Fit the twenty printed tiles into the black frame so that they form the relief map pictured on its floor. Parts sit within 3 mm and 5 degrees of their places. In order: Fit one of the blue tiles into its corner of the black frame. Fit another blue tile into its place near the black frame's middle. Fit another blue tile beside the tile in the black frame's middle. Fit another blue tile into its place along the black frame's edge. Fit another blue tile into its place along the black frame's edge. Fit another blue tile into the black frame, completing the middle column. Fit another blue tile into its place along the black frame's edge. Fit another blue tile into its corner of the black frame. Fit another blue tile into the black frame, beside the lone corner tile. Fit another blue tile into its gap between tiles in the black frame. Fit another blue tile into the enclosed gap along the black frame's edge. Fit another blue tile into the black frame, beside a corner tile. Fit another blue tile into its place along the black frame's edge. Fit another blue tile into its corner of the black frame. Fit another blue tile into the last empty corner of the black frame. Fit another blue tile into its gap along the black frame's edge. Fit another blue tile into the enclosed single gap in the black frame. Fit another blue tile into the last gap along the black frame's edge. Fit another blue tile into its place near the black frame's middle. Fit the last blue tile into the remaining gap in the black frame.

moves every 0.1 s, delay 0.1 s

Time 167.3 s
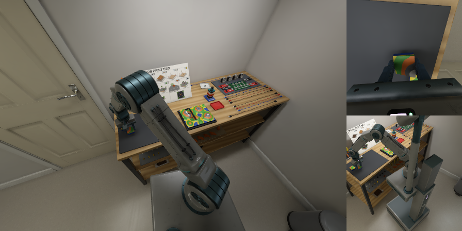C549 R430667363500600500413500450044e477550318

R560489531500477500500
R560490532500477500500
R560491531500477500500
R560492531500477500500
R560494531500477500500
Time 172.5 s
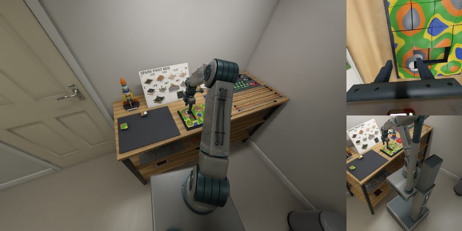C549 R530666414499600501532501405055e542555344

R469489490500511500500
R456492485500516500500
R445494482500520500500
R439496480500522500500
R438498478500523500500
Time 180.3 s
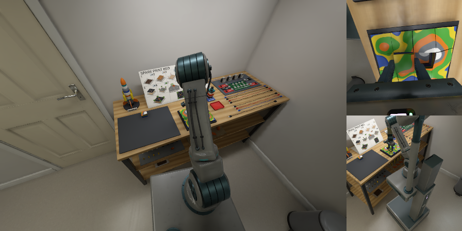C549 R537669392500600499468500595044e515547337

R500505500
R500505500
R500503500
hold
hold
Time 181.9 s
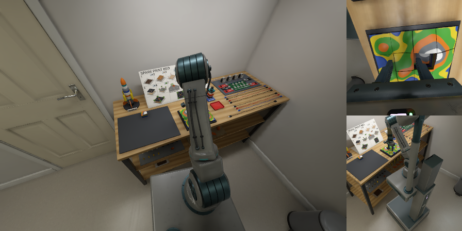C549 R537671393500600500468500595052e515548338

R500495500
R500490500500499500500
R496487500500495500500
R489487501500490500500
R478489502500481500500
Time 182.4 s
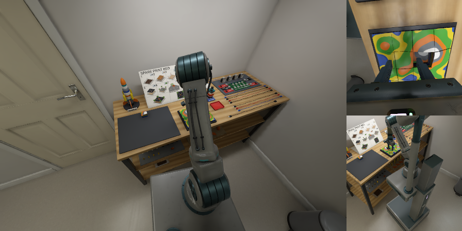C549 R537667393500600500465500594055e515546335

R468491503500471501500
R458493504500461501500e490497494
R452495505500455500500e488499495
R448497506500453500500
R449498506500453500500
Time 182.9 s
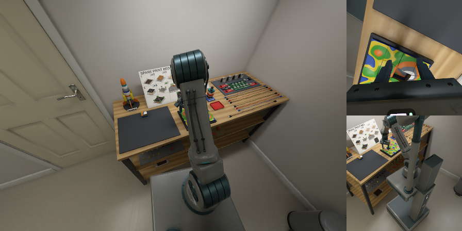C549 R521663394499600500424500565055e511544332

R449499505500452500500
R448501505500452500500
R448502505500452501500
R449503505500453501500
R450503505500453500500
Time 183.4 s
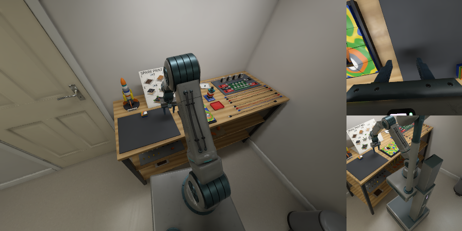C549 R493662397500600500402500481055e506546333

R449504505500452500500
R449504506500452500500
R449504506500453500500
R448504505500453501500
R449504505500453501500
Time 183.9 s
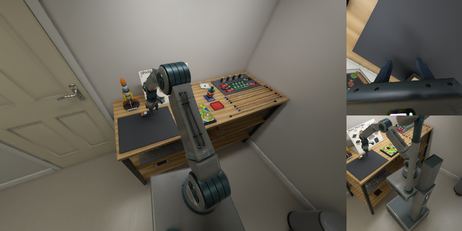C549 R465664400500600500455500411055e500556340

R456504505500459500500
R464503503500466500500
R475502502500476500500
R485501501500486500500
R493500501500494501500
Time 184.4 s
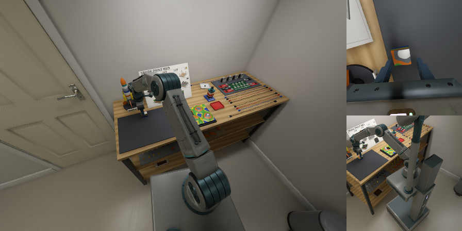C549 R441666403500600500528499404055e493567345

hold
hold
R501500500501500500500
hold
hold
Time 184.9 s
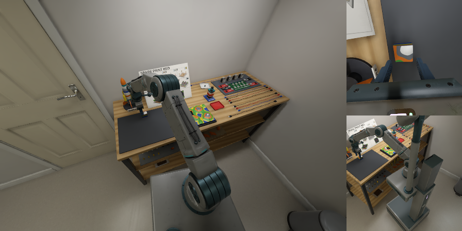C549 R439666403500600500537500407055e492568345

hold
R500502500
R500505500
R500506500500501500500
R500506501
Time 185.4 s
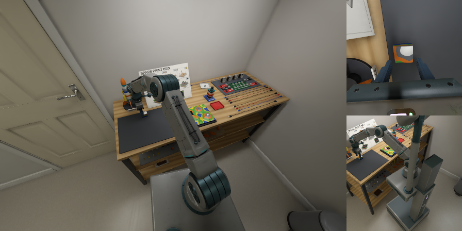C549 R439667403500600500537500407055e492569346

R500505501
R501505501
R501505500
R500506500
hold
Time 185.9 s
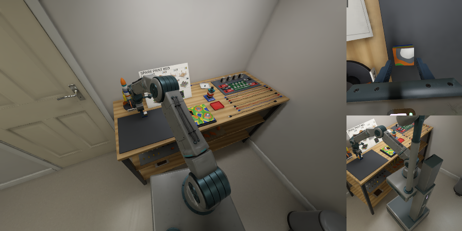C549 R439670403500600500536501407055e491570346

hold
hold
R501500500500500500460
R500500500500500500460
R500500500500500500460
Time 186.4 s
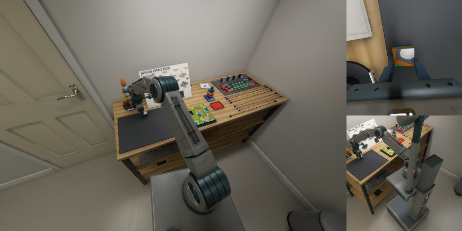C549 R439671403500600500536500407044e491571347

R500500500500500500490
R500499499500500500490
R500497499500500500490
R501495500500501500500
R506492500499505500500
R512490500500510500500
R522489500500520500500
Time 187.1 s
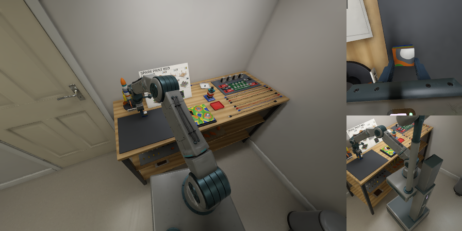C549 R440669403500600500533500406044e492569346

R532488500500529500500
R543488501500538500500
R550488501500545500500
R553488501500547500500
R553489500499547500500
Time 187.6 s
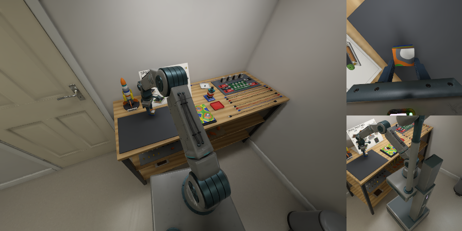C549 R458663403500600500474500403044e499558341

R553491500499548500500
R552492500500548500500
R552492501500547499500e508487490
R553493500499547499500
R553495500500547500500
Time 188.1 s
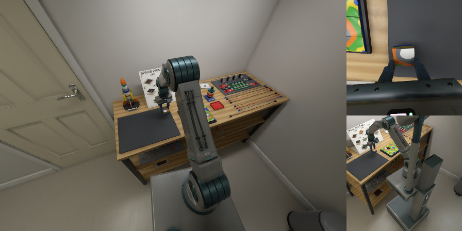C549 R484659403499600500412499452044e507548336

R553497501500548500500
R552498501500548499500
R552499500500547499500
R553501500500547500500
R552503500500546500500
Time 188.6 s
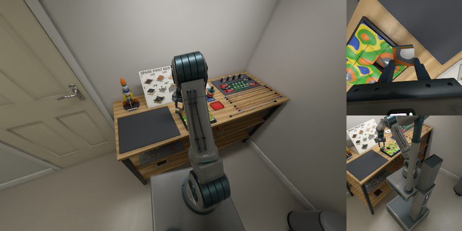C549 R513657404500600500408500539044e512545334

R545505501499541499500
R537506500500534499500
R526509500500523500500
R516510500500514500500
R507510500500507500500
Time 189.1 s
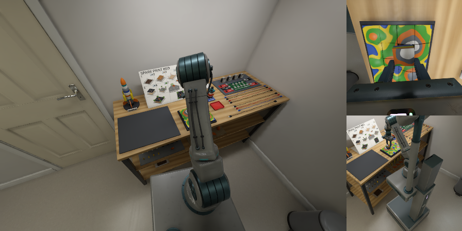C549 R538660404499600499462500593044e517548338

R501509500
R500505500
R500502500
hold
hold
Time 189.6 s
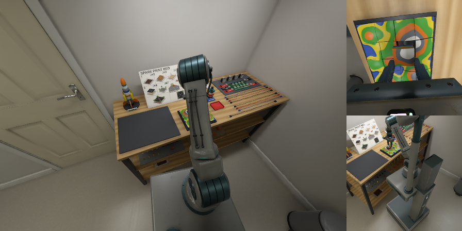C549 R540664404499600499468500595044e517550340

hold
R498500501
R495500502
R494501502
R495501502501499500500
R497503501
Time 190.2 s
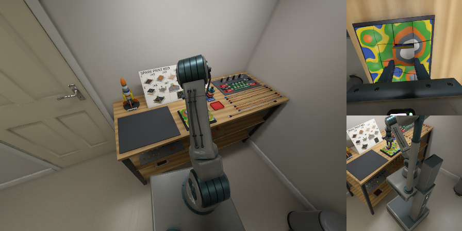C549 R538664404499600499468500595044e516550340

R499504500
R500505500
R500506500
R500506500
R500506500
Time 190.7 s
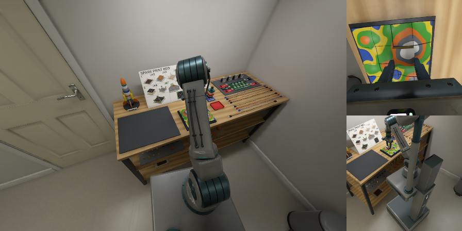C549 R537667405499600500468500595044e516551341

R500505500
R500505500
R500505500
hold
hold
